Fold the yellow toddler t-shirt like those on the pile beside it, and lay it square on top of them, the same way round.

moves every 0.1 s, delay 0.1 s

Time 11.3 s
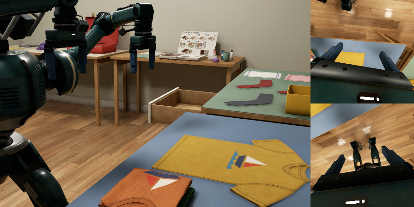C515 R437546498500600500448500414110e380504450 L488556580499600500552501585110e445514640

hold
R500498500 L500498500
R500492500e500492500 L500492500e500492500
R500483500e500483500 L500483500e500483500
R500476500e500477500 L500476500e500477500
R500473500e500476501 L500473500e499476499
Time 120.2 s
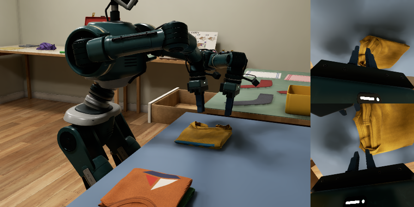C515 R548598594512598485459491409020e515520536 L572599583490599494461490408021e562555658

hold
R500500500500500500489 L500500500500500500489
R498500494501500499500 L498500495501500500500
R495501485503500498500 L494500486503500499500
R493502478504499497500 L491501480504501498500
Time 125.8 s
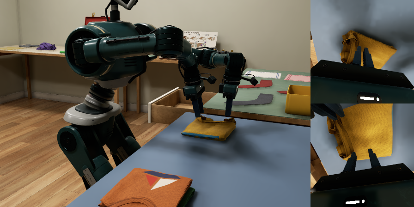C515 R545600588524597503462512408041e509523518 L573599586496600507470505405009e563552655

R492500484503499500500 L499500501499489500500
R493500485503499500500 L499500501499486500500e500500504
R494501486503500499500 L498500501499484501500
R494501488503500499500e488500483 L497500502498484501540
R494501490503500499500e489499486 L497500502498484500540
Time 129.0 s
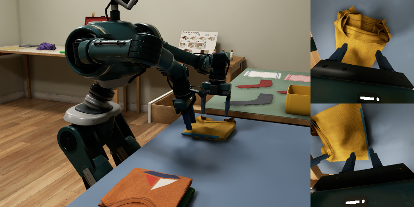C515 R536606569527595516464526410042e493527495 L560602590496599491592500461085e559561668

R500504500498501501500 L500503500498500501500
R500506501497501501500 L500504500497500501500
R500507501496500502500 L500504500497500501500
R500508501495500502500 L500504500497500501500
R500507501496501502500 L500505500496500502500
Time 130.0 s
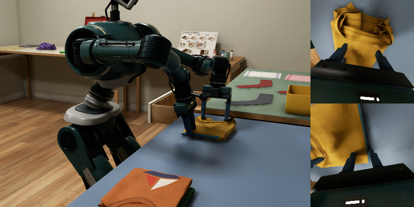C515 R536612570523597505462513409042e500529502 L560605590492598481592500461085e557564674

R500501500499500500500
hold
R500500500500500500500
hold
R500501500
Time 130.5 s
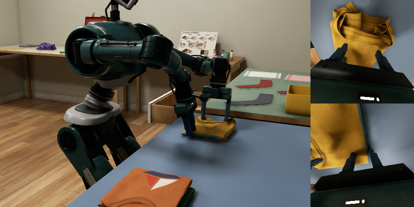C515 R536613570522597503462512408042e501529503 L560606590491597479592500461085e557565675

hold
R500502500
R500502500
R501503500
hold
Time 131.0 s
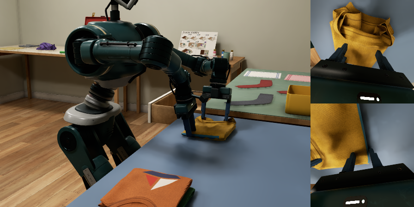C515 R536613570522597503462512408042e501529503 L560606590491597479592500461085e557565675

R500502501
R500502500
hold
R501501500
hold
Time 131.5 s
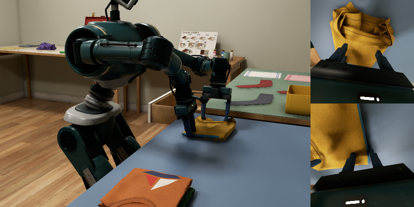C515 R537614570522597504462512408042e501530503 L560606590491597479592500461085e557565675

R500502500
hold
hold
hold
R501502500
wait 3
L500505500
L500510500
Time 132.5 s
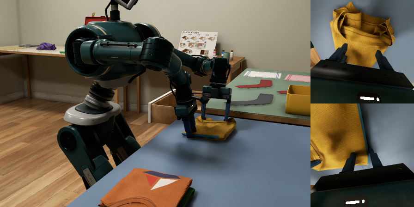C515 R537615570522597504462512408042e501530503 L560606590491597479592500461085e557565675

L500512500
L500511500500501500500
L500508500
L501505501
L501503502501500500500
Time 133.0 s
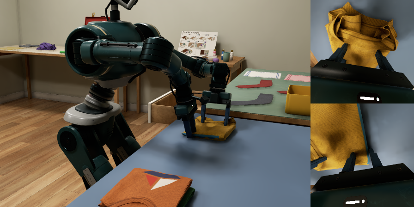C515 R537615570522597504462512408042e501530503 L560611590491597479592500460085e556567675

L501501503502500500500
L502500504502500499500
L503500506502500499500
L504501508502500499500
L504500509502500499500
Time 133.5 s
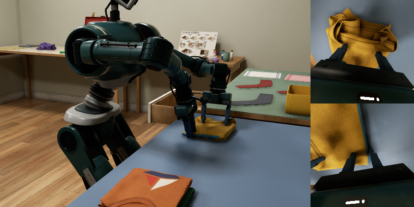C515 R537615570522597504462512408042e501530503 L561612593492598483592500460085e556566675

L504500510502500499500
L505500510502500499500
L505501511503500499500
L505501510
L504500509503500499500
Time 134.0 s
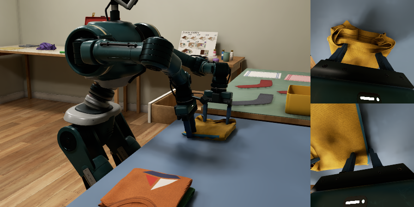C515 R537615570522597504462512408042e501530503 L563612598494599487592500460085e556565678

L504500509503500499500
L504500510503500499500
L505501511503500499500
L505500511503500499500
L505500511503500499500
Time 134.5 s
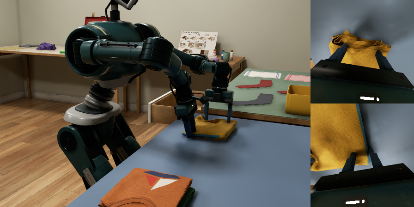C515 R537615570522597504462512408042e501530503 L566612603496600492592500460085e555564681

L505500510503500498500
L505500510503500498500
L504500509503500499500e501495504
L503500508503500499500e502494502
L503500506503500499500
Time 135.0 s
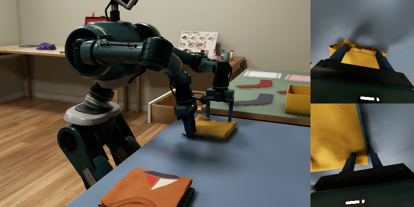C515 R537615570522597504462512408042e501531503 L568612608498600497592500460085e555562683

R500502500 L503500505503500499500
L502497504
L501493503
L501487502
L501483501
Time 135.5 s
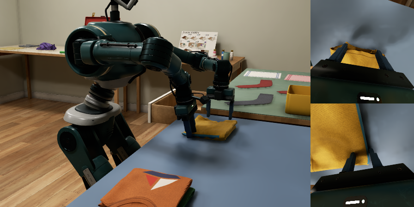C515 R537615570523597504462512409042e501531503 L569610611500600500592500460085e556560684

L501481500
L501481501
L500487500
hold
hold
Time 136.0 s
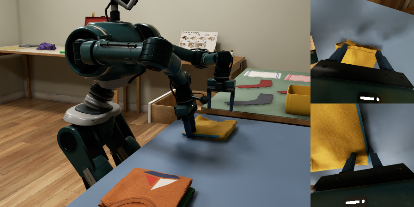C515 R537615570523597504462512409042e501531503 L569601611500600500592500460085e557557684

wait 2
L502500498500504500460
L503499496500508500460
L504498494501511501461
L504498493501512501500
L504499492501513501500
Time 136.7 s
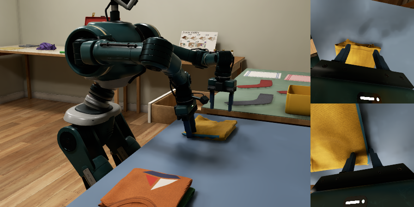C515 R537615570523597504462512409042e501531503 L570601610499600501587501451064e558557682

L504499492500514501500
L504498491500516501500
L503498489501516501500
L502498488501517501500
L502499488501518501500
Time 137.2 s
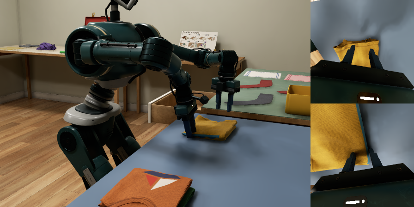C515 R537615570523597504462512409042e501531503 L572600605498600502571503429043e560556676

L502499487500518501500
L501499486500519501500
L501499485501520501500
L500499485501520501500
L499499484501520501500
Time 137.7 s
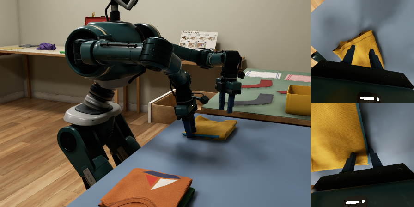C515 R537615570523597504462512409042e501531503 L573599598497600504543505410043e561555668

L498500484501520501500
L497500483501517501500
L495501482501516501500
L494501479501515502500
L493501478501515502500
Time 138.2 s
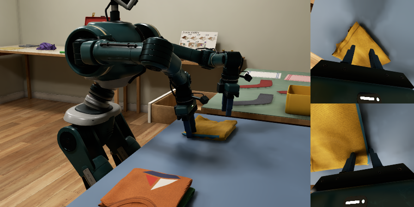C515 R537615570523597504462512409042e501531503 L572599589497600507510507401043e562554658

L491501477501515502500
L491502477501514501500
L491502477501514501500
L491501478501514501500
L491502480502514501500
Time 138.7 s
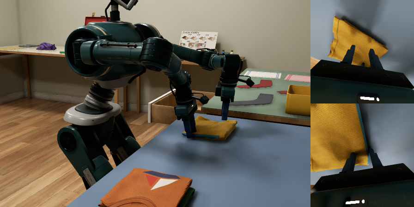C515 R537615570523597504462512409042e501531503 L567600577496599510483510402043e561553645

L492503482502513501500
L493503484501509501500
L494503486500506501500
L495504487
L495506488500501500500
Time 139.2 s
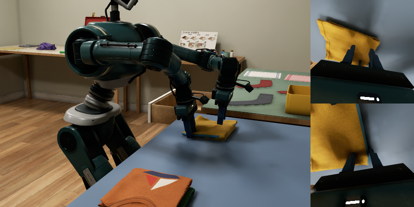C515 R537615570523597504462512409042e501531503 L563601568496599514463511408043e559552634

L495507489501501500500
L495507490
L496507492500501500500
L496507493500501500500
L497507494500501500500
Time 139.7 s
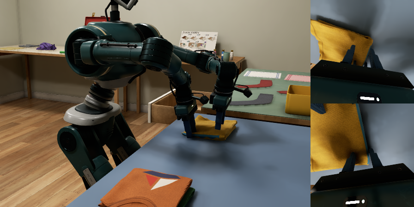C515 R537615570523597504462512409042e501531503 L561604562497599514461512409043e556553628

L498505494
L499503497
hold
hold
hold
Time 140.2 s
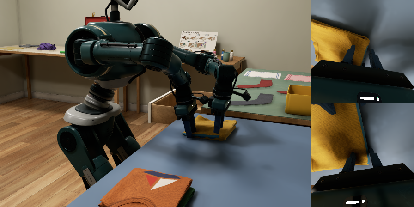C515 R537615570523597504462512409042e501531503 L560607560497599515460512409043e555554626

L500503500
L500505500
L500508500
L500508499
L500509500
L500509500
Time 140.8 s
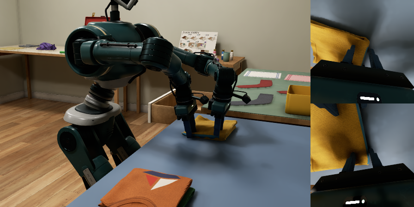C515 R537615570523597504462512409042e501531503 L560609560497599514461512409043e555556626

L500508500
L500506499500501500500
L500504500
hold
hold
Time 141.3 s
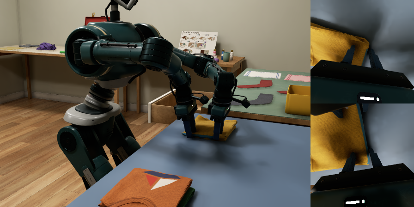C515 R537615570523597504462512409042e501531503 L560613560497599515460512409043e554557626

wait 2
R500503499 L500501500
L500503500
L500504500
R501503500 L500505501
L500505501
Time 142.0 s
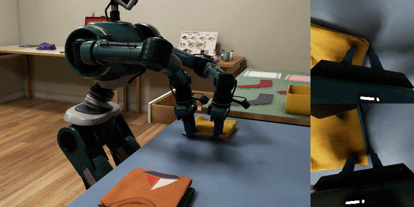C515 R537615570523597504462513409042e501531503 L560614560497599515460512409043e554558626

L500504501
L500504500
L500504500
L500504500
hold
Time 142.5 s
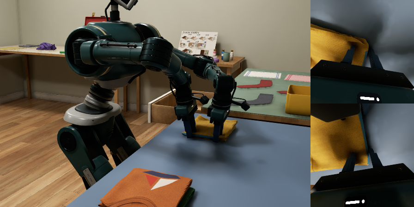C515 R537615570523597504462513409042e501531503 L560616560497599515460512409043e554558626

L500503501
hold
L501504501
hold
hold
R500503499499500500494 L500504500500500501494
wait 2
R500504499
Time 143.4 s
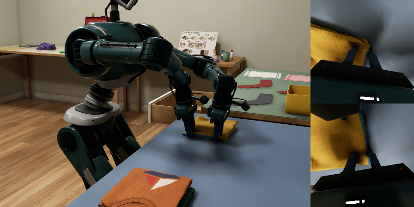C515 R537615571523597504462513408036e501531503 L560616560497599515460513409037e554559626

R500504499500500501493 L500503500499500500493
hold
R500504498499500501494 L500504499500500501493
hold
R500504498499500501493 L499504500499500500493
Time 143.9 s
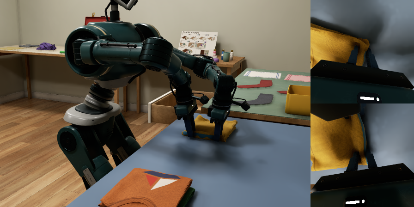C515 R537615571523597504462513408025e501531503 L560616560497599515460513409025e554558626

L499504500499500500500
R500504498499501500492 L500505500500500501492
L500504500
R500504499499500501493 L500504500500500500495
R500504499
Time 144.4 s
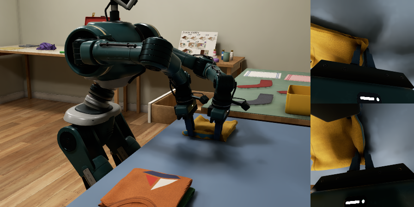C515 R537614570523597504461513409011e501531503 L560615560497599515460513409011e554558626

R500504499500500501495 L501505500500500500495
R500504499500500500495 L501504500500500501495
hold
hold
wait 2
R500501499499500501500 L501500501499500500500
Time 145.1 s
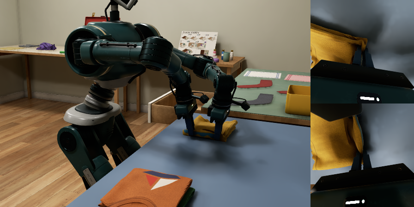C515 R537614571523597504462513409007e501530503 L560615560497599515460513409008e554558626

R500497499 L501496501
R500493500499500501500 L501492501499499500500
R500489501499500501500 L501489501
R501486501499500501500 L501486501499500500500
R501485501499500501500 L501485501
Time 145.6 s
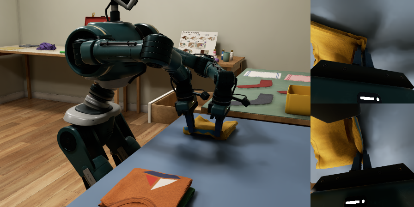C515 R537610571522598503461511408006e501528504 L560612561497599514460511409008e555557627

R501484501499500501500 L501484501499500501500
R500483501 L500483501498500501500
R500482501498500500500 L500481501
R500481501498500501500 L501481501499500500500
R501480501 L501480500499499500500
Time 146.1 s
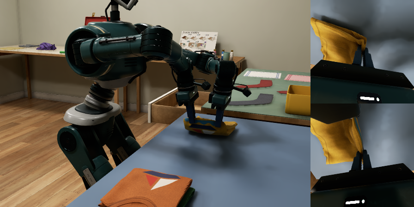C515 R537601571521598500461508408006e501523504 L560602561496599511460509409008e557554629

R501480500499500501500 L500480500499499501500e504485503
R500479499 L500478500499500501500e505479503
R500477500498501501500 L500477500498500500500e505480503
R500476500 L499477499498500500500e504480504
R501476500498500501500 L499476499498500501500e503480501
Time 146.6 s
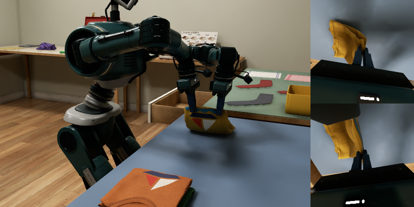C515 R537590571519598497460505408006e499516505 L560591561495600509461506408008e559546630

R500475498 L500474499e502480502
R500475498498500501500 L500474499499500501500
R500474498 L499475498498500501500e501483500
R500474498498500501500e497491500 L499474498e500478501
R499475498e495485502 L499475498498500501500e499480500
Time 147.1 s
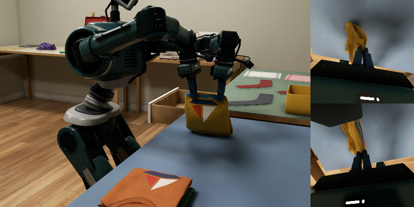C515 R537576570518598495460502408006e497509506 L560577560493600505461502408008e560536630

R499477498498500501500 L499476497e499485500
R499477497 L498477497498500501500e498482498
R499479496498500501500 L498479496e497481499
R498480493498501501500 L498481494498500501500e497486498
R497480492498501500500 L496480492e496488494
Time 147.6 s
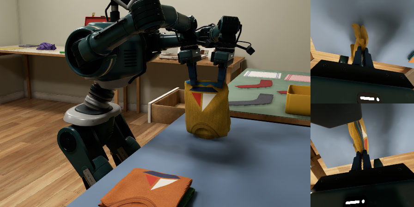C515 R537564569516598491460498408006e494503506 L559565559492600503461499408008e559526630

R495483490498500501500 L495483490498500501500e495491492
R495483488498500501500 L494484488498500501500
R495484487498500501500 L495485487498500501500
R495486487498500501500 L494486487
R494487486 L494487487499500500500
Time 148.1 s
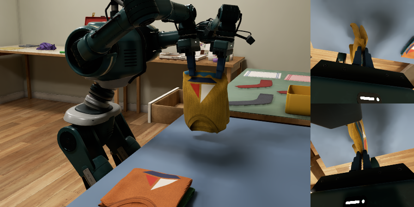C515 R534555563515598488460495409006e489499504 L556556553490600499461495408008e556521626

R494488487499500501500 L494488488498500500500
R495489489498500501500 L495490489498500501500
R496491491 L496492490
R498495494 L498495494
L499498498
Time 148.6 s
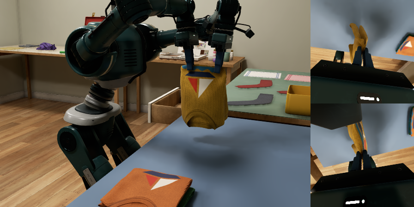C515 R531549557514598486460492409006e484497501 L554550547489599497461493408008e552518620

hold
hold
hold
hold
hold
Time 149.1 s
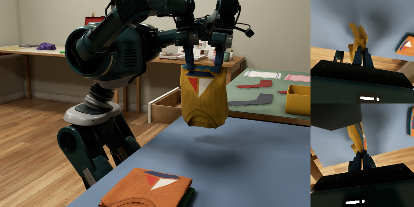C515 R531549557514598486460492409006e484497500 L554550547490599497461493408008e552517619

hold
hold
hold
hold
hold
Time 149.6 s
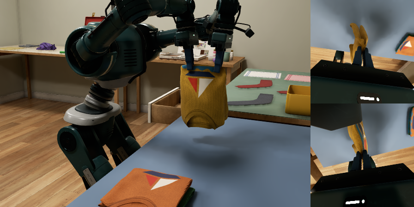C515 R531549557513598486460492409006e484497500 L554550547490599497461493408008e552517619

hold
hold
hold
hold
hold
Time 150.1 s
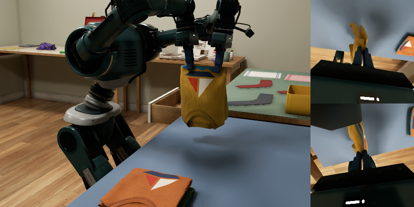C515 R531549557513598486460492409006e484497500 L554550547490599497461493408008e552517619

hold
hold
hold
hold
hold
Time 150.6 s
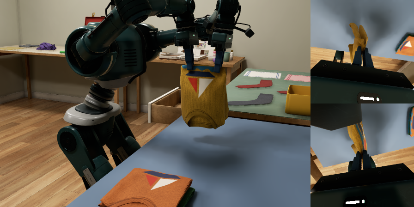C515 R531549557513598486460492409006e484497500 L554550547490599497461493408008e552517619

B500498500
B500495500
B500492500
B500490500
B500487500
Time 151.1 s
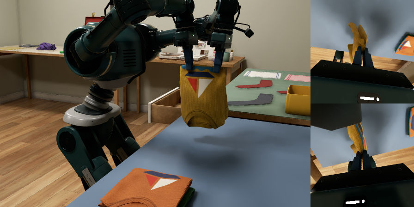C515 R530549555513598486460492409006e483497499 L553550545490599497461493408008e551517618

B500484500
B500481500
B500479500
B500477500
B500475500
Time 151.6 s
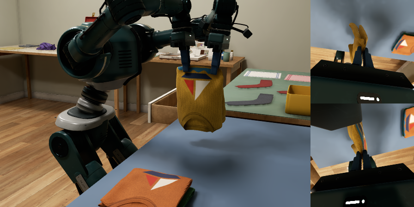C515 R527549546513598486460492409006e480497491 L549550536490599497461493408008e548517609

B499472500
B499470500
B500468500
B500466500
B500464500
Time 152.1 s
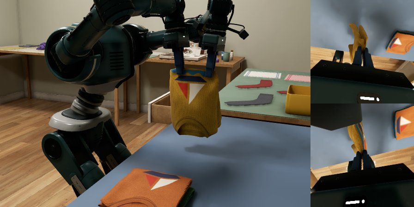C515 R520549532513598486460492409006e474497477 L543550522490599497461493408008e542517596

B500464500
B500463501
B500462501
B499460500
B499459500
